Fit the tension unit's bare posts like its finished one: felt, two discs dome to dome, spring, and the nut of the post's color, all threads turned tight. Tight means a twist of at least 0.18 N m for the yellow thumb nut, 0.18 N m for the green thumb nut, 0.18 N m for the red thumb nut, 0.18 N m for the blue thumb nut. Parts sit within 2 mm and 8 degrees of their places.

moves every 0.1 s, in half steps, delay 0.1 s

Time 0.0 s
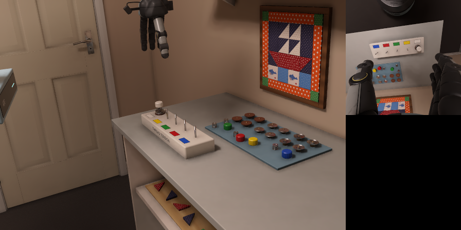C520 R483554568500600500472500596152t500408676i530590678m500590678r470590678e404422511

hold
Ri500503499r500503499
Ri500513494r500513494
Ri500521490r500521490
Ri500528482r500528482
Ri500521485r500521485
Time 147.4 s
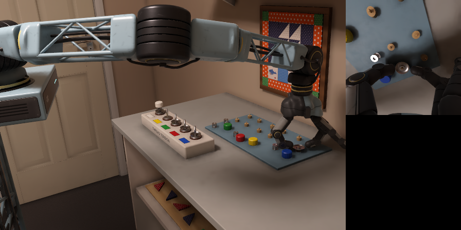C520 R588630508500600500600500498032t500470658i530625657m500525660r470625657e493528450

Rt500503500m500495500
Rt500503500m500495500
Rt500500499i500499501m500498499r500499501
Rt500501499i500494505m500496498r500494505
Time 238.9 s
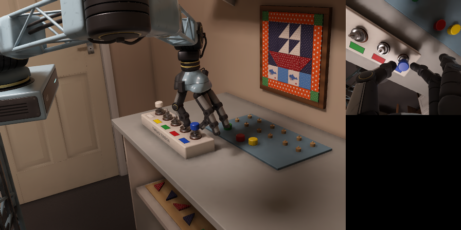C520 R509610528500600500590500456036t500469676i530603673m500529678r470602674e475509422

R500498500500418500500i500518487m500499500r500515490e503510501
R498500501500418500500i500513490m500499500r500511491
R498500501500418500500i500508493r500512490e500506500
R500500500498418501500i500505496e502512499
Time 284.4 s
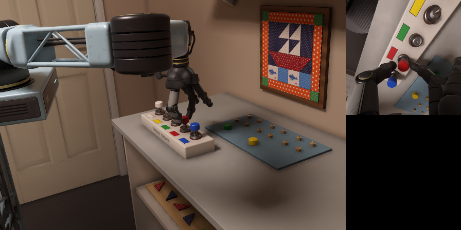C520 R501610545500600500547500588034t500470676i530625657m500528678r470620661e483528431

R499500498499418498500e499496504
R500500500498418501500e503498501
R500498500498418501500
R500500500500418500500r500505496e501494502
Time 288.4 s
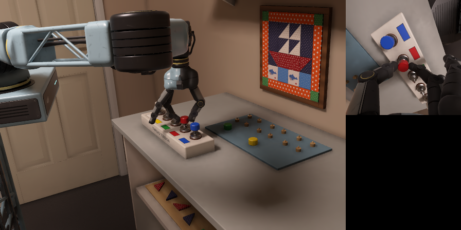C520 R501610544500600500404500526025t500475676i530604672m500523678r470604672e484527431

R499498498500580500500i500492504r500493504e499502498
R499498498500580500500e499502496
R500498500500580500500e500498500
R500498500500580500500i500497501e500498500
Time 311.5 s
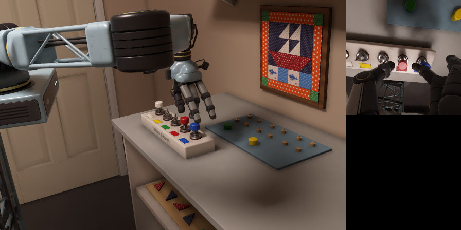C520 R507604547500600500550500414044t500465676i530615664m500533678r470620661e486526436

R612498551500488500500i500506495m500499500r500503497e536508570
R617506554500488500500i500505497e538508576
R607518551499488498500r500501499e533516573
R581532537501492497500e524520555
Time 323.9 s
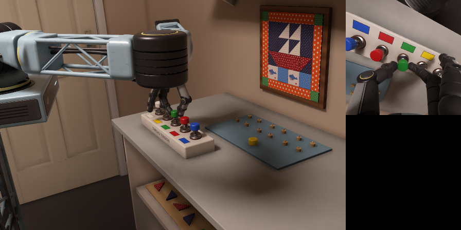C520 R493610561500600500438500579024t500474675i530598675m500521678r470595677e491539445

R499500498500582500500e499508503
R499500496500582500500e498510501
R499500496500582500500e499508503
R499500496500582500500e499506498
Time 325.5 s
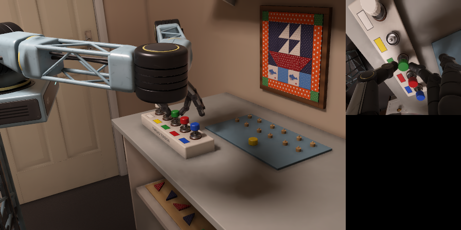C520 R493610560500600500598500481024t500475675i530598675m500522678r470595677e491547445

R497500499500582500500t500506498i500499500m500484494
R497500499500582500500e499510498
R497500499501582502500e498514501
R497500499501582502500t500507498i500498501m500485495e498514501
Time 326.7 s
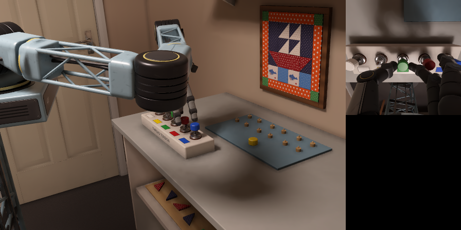C520 R493610560500600500542500409025t500474675i530595677m500522678r470595677e490550445

R498500501500458500500
R501500502500438500500t500499500e501492504
R500498500500424500500t500498500m500500499e501492502
R500500500500418500500t500496500m500502500
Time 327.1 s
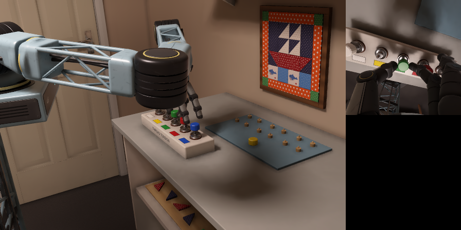C520 R493610560500600500576500434029t500472675i530595677m500524678r470595677e490549445

R500500500500418500500t500497500e501486497
R501498502500418500500t500499500e501492504
R500500500500418500500t500501500e500494500
R500500500500418500500e501492502
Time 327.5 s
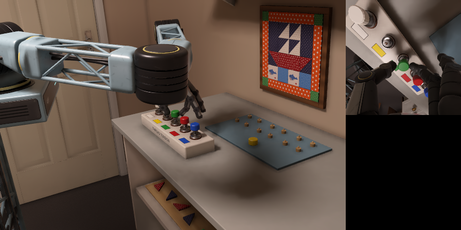C520 R493610561500600500599500489032t500470675i530595677m500526678r470595677e491546445

R497500499500418500500i500507496m500501500r500507497e501490502
R500498500500418500500i500510495m500502500r500510495e501488502
R500498500500418500500e501490502
R500500500500418500500i500506497r500506496e501492502
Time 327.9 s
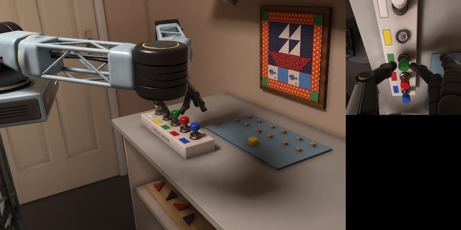C520 R493609561500600500588500548033t500471675i530603672m500527678r470603673e491544445

R500502500500416500500t500499500i500512492r500512492e501492502
R499500498500416500500i500514490r500515490e500490500
R499500498500418500500i500515489r500515490e500490500
R500500500500418500500i500511491r500511491e501492502
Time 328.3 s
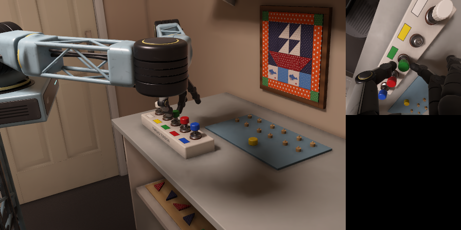C520 R493610560500600500544500590034t500470675i530616663m500527678r470617663e491542445

R500498500500418500500i500507494r500507494e501490502
R500498500500418500500i500504496e501490502
R499500498500418500500i500503498e500490500
R500500500500418500500e501492502
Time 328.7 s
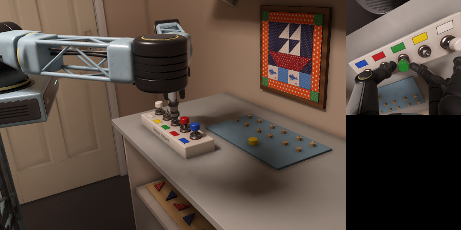C520 R493610560500600500485500599034t500470675i530624657m500527678r470624657e491540445

R500500500500418500500e500496500
R500500500500418500500e500496500
R500500500500418500500e501492502
R500500500499418498500e501490504
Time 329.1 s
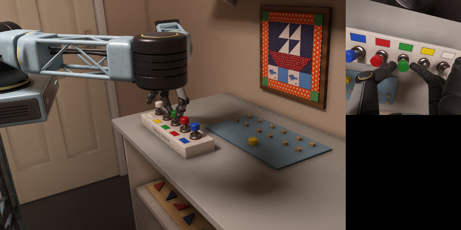C520 R493610560500600500431500573034t500470675i530625657m500527678r470624657e491539445

R500500500499418498500e501494502
R500500500500418500500e500496500
R500500500498420501500e501494497
R500500500500420500500e500494500
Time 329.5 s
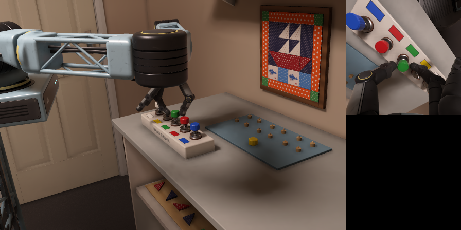C520 R493610560500600500402500521034t500470675i530625657m500527678r470624657e491538445

R500498500500418500500e500494500
R500500500500418500500
R500500500500418500500e500494500
R500498500500418500500e500494500
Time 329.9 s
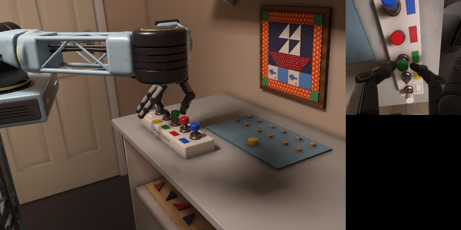C520 R493610560500600500408500462034t500470675i530625657m500527678r470624657e491536445

R500500500500418500500e500500500
R500500500500418500500e500498500
R500500500500418500500e500496500
R500500500499418498500e501492504
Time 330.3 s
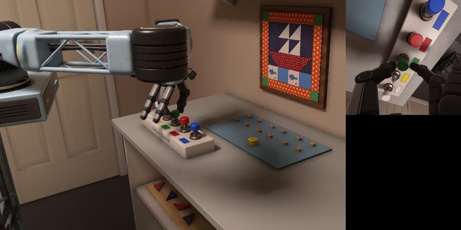C520 R493610560500600500446500416034t500470675i530625657m500527678r470624657e491535445

R500500500499424498500e501494502
R500500500500452500500
hold
R500500500500498500500
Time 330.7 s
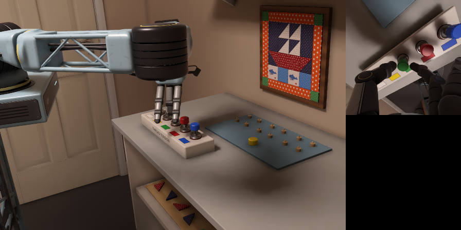C520 R493610560500600500480500402034t500470675i530625657m500527678r470624657e491534445

hold
Rt500501501m500498500
R500498500500504500500t500504501m500495500
R500498500500506500500
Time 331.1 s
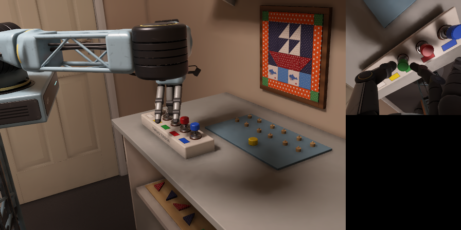C520 R493610560500600500479500402032t500471676i530625657m500526678r470624657e491534445

R500500500500512500500t500505500m500495500
R500500500500520500500t500501500m500495500e499506498
R500500500500538500500t500504498i500499501m500495498r500499501
R500500500500558500500t500508497i500496504m500490496r500494505e500508500
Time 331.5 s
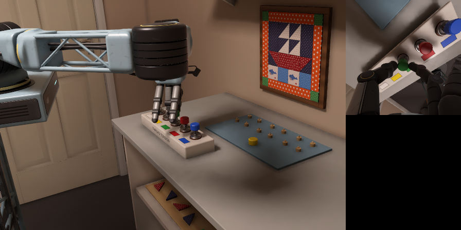C520 R493610560500600500463500407027t500473676i530625657m500523679r470624657e491534445

R500500500500570500500t500511496i500492507m500485494r500493506
R500500500500576500500i500491508m500486495r500493506e500508500
R499500498500580500500i500492507r500492506
R499500498500582500500i500491507r500492506e499504498
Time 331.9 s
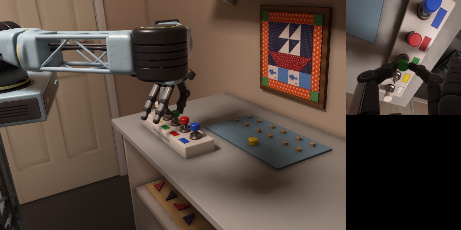C520 R493610560500600500420500440024t500474675i530616664m500521677r470617664e491536445

R499498498500580500500i500493505r500492506e499506498
R500498500500580500500r500492505e500510500
R499500498500580500500i500498501r500492505e499504498
R499500498500580500500e499502498
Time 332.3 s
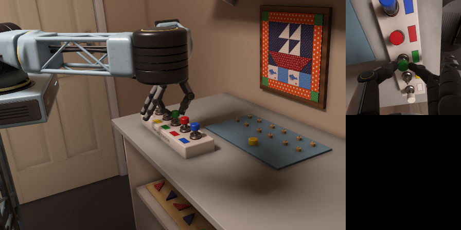C520 R493610561500600500400500494024t500474675i530606671m500521677r470606671e491537445

R499498498500580500500r500494503e499504498
R499498498500580500500e499510496
R499500498500580500500
R499500498500580500500i500504497r500495502e499504498
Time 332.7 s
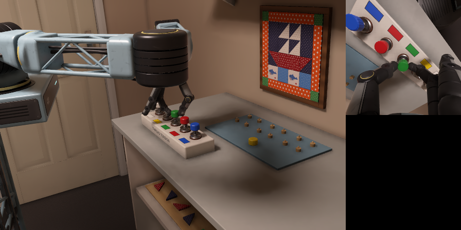C520 R493610561500600500414500551024t500474675i530603673m500522678r470601674e491538445

R499498498500580500500e499508498
R499498498500582500500r500495502e499512496
R499498498500582500500
R499500498500580500500e499502498
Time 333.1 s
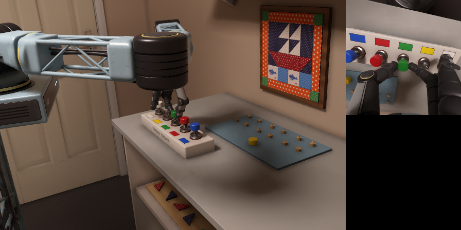C520 R493610561500600500458500591024t500475675i530602674m500522678r470596676e491539445

R499500498500580500500e499508498
R499498498500580500500e499512503
R497498499500580500500e499510504
R497500499500580500500e500506500
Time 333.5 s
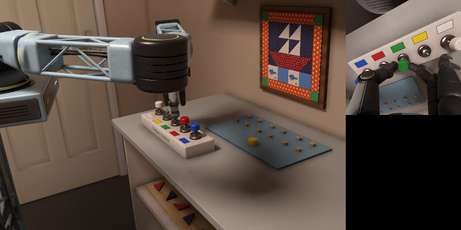C520 R493610561500600500508500600024t500475675i530602674m500522678r470595676e491541445

R499498498500580500500e499510498
R499498498500580500500
R498498501500580500500e500508500
R498498501500580500500
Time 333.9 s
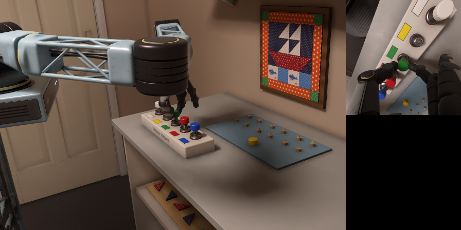C520 R493610561500600500567500574024t500475675i530602674m500522678r470595676e491543445

R500498500500580500500e500508500
R499498498500580500500e499510498
R500498500500580500500e499514498
R500498500500582500500e499512498
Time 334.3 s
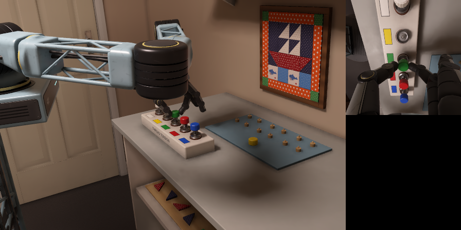C520 R493610561500600500597500524024t500475675i530602674m500522678r470595676e491545445

R500498500500582500500
R499498498500580500500e499510503
R500498500500580500500
R500498500500580500500e499514498
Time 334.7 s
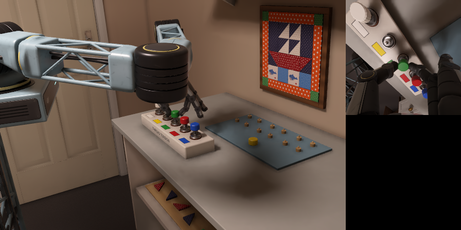C520 R493610561500600500594500465024t500475675i530602674m500522678r470595676e491547445

R499498498500580500500
R500498500500580500500e499514496
R500498500500580500500e498518501
R500498500500576500500
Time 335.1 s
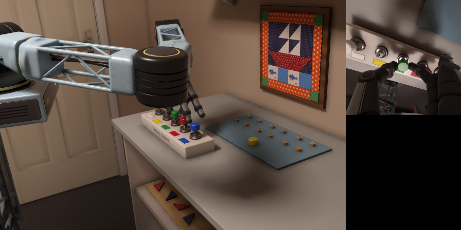C520 R493610561500600500558500419024t500475675i530602674m500522678r470595676e490550446

R500498500500548500500
R499498498500518500500
hold
R500498500
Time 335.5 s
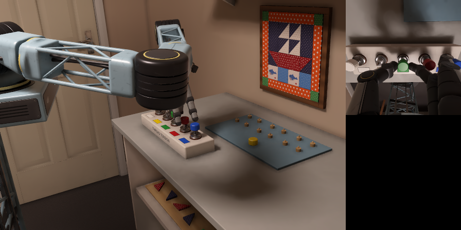C520 R493610560500600499539499408024t500475675i530602674m500522678r470595676e490550446

Rt500507498i500505497m500489496
R500498500500496500500t500502500i500502499m500496499
R498498501500490500500t500499500i500501500m500501500e500504500
R498498501500474500500i500499500e500504500
R500500500500458500500t500499500
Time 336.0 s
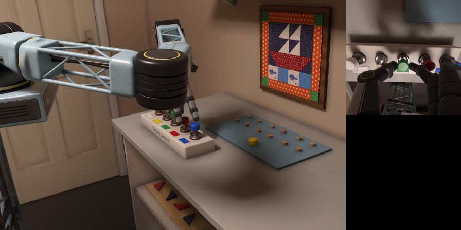C520 R493610561500600499548499412027t500473676i530602674m500524678r470595676e491550446

R500500500500440500500t500499500i500498501m500500499e501488496
R500500500500426500500t500497500i500501500m500504500r500505497e501490496
R498500501500418500500t500496500e501492496
R498500501500416500500t500497500i500504498m500504500r500506497e501492502
